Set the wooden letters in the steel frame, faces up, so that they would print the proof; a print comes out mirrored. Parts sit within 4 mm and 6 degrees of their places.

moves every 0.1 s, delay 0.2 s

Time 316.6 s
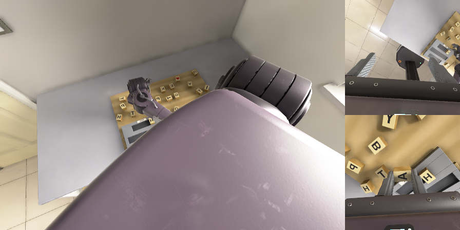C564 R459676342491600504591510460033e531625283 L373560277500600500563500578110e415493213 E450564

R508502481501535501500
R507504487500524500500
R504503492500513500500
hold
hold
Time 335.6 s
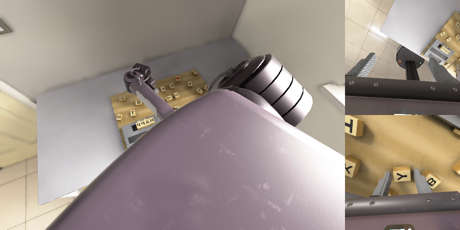C564 R463686370500600500438500422046e504618300 L374560277500600500563500578110e415493212 E450564

hold
R501499499500500500474
hold
hold
hold
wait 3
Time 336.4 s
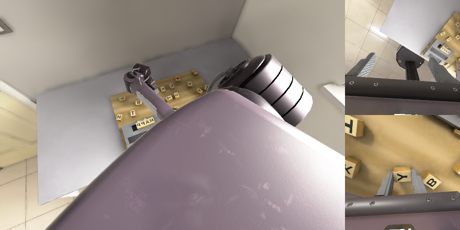C564 R463687370500600500438500422033e504618300 L374560277500600500563500578110e415493212 E450564

hold
R501491500
R501478500
R499473495500497500500
R497478486501491499500
R493487472502482499500e526507498
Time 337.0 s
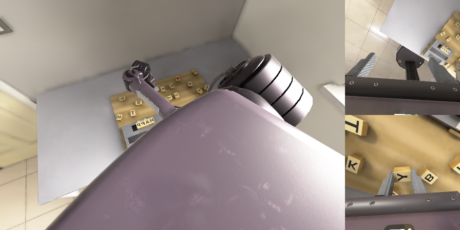C564 R463681370500600500438500421033e507619301 L374560277500600500563500578110e415493212 E450564

R488494456502472499500e528510487
R484498445503465499500e525509483
R482499443504463499500e520506484
R482499444504464499500
R482499445504464500500
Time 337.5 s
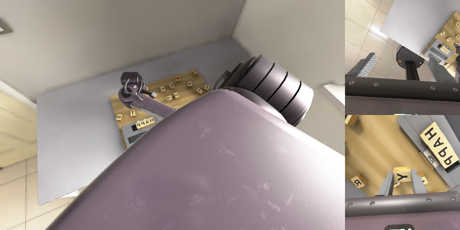C564 R456676349501600505482506402033e522623299 L374560277500600500563500578110e415493212 E450564

R485501452503468501500
R489503465502477501500
R494503480501487501500
R498501492500495501500
R500500498
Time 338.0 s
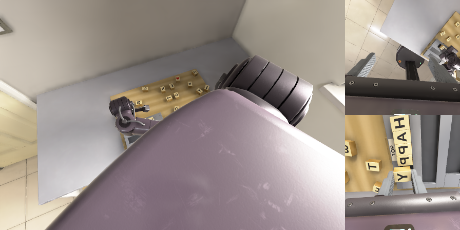C564 R448677324496599511537512408033e530625294 L373560277500600500563500578110e415493213 E450564

R501500500500500500500
hold
R501503500
R501508500
R502511501
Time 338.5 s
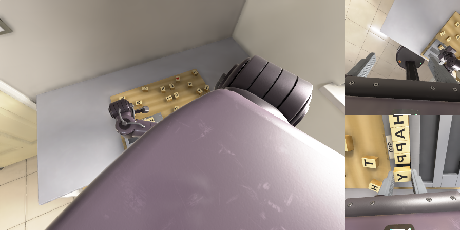C564 R448678323495599511540512409033e530625292 L373560277500600500563500578110e415493213 E450564

R503510501
R504508500
R503505498
R502504499499500499500
R501504500496500498500
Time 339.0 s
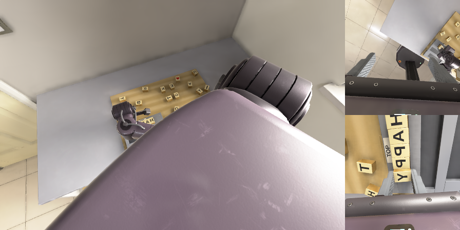C564 R449683324495599511540512409033e529625286 L373560277500600500563500578110e415493213 E450564

R501504501493500497500
R501504501492500497500
R501503501495500498500
R501501500498500499500
hold
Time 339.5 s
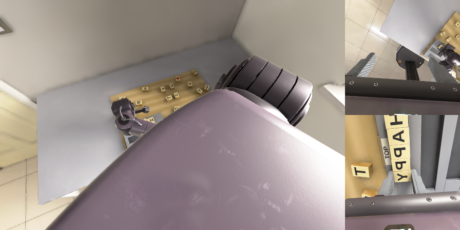C564 R449685324500600501540501408033e525625285 L373560277500600500563500578110e415493213 E450564

hold
R501500500500500500513
hold
hold
hold
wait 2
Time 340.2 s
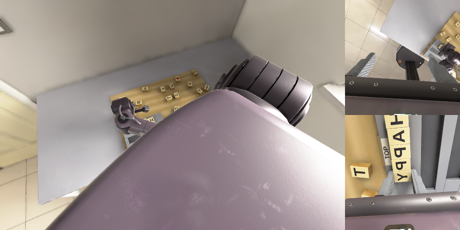C564 R448685324500600499540499408033e524625285 L373560277500600500563500578110e415493213 E450564

R501493499
R501481499
R501477505500494500500
R502484514500486500500
R502492525500475500500
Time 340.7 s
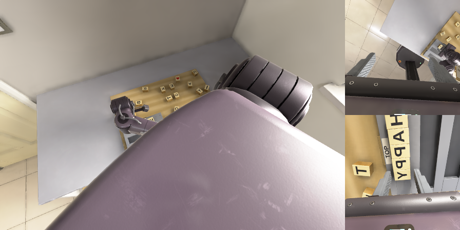C564 R449682324500600500540500408046e525625288 L373560277500600500563500578110e415493213 E450564

R502496535500464500500
R502499540500457500500
R503500542500455500500
R503499542500456501500
R503499542500456501500
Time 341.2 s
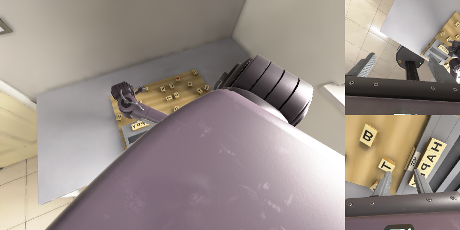C564 R449678339501600500582499442046e523624292 L373560277500600500563500578110e415493213 E450564

R503501537500461500500
R502503527501471500500
R501503516501482500500
hold
hold
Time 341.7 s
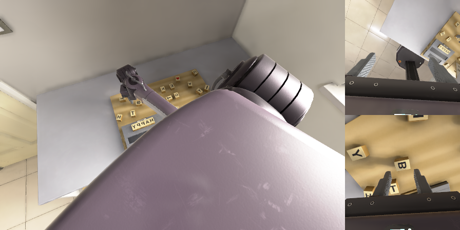C564 R450679360500600500599500513046e516622297 L373560277500600500563500578110e415493212 E450564

hold
hold
R501506500
R501513500
R501514499
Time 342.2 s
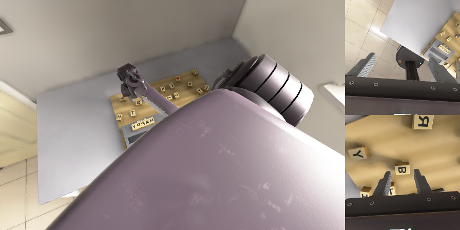C564 R450679361501600500598499519046e515622299 L373560277500600500563500578110e415493212 E450564

R501512499500499501500
R501509499
R501505499500500500500
R500502499
hold
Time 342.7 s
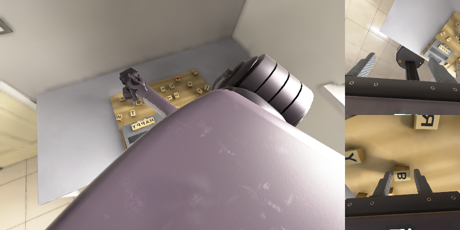C564 R450686361500600500598500520046e514622298 L373560277500600500563500578110e415493212 E450564

R501499499
hold
R501499499500500500474
hold
hold
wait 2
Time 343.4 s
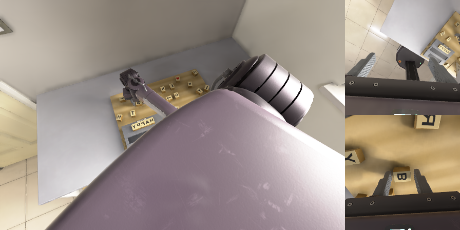C564 R450687361500600500598500520046e514622298 L373560277500600500563500578110e415493212 E450564

hold
R501497499
R501485499
R502474498500501500500
R507475492500508501500
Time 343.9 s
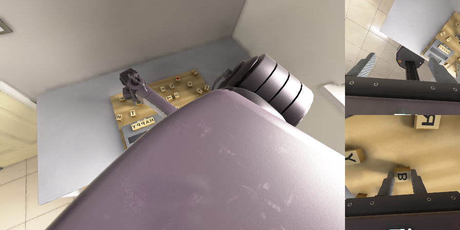C564 R450686361500600500598500520033e514622298 L373560277500600500563500578110e415493212 E450564

R515482483500517501500
R527491469500530502500
R536497459501541504500
R540500454501545504500
R541500454501546503500
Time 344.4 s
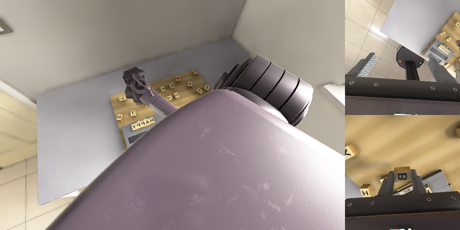C564 R459676352497600501599503485033e523624291 L374560277500600500563500578110e415493212 E450564

R541500455502546503500
R539501457503544503500
R531503467502535502500
R521505478501524501500
R510504489500512500500
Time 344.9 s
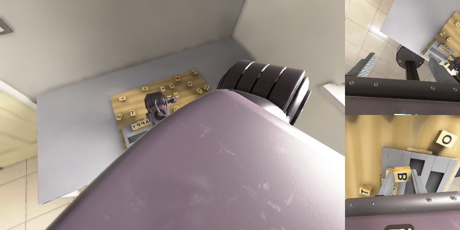C564 R480676328494599509553511416033e551622274 L373560277500600500563500578110e415493213 E450564

R503501497
hold
hold
R501506499
R501511499
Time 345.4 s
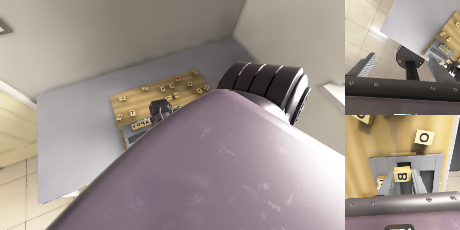C564 R484677324495599511539512409033e557620272 L373560277500600500563500578110e415493213 E450564

R501511499501500500500
R502509500
R503507500
R502505498499500500500
R502504499497500499500
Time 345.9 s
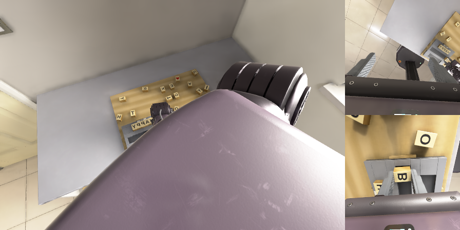C564 R484682324495599511540512409033e554620266 L373560277500600500563500578110e415493213 E450564

R502505500494500497500
R502505501493500496500
R502505501493500497500
R502502500496500498500
R502500500
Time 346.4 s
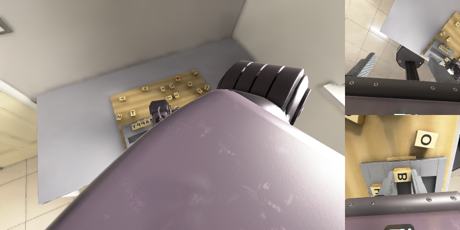C564 R484685324499600502540502408033e550621267 L373560277500600500563500578110e415493213 E450564

hold
hold
R502500500500500500513
hold
hold
hold
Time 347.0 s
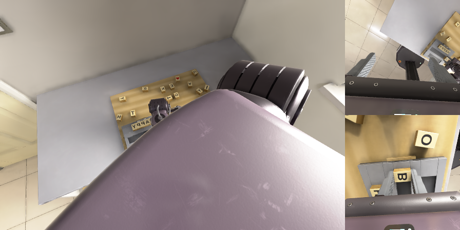C564 R484685324500600500540500408033e549622269 L373560277500600500563500578110e415493213 E450564

hold
hold
R500493499
R500482499
R504478506500501500500
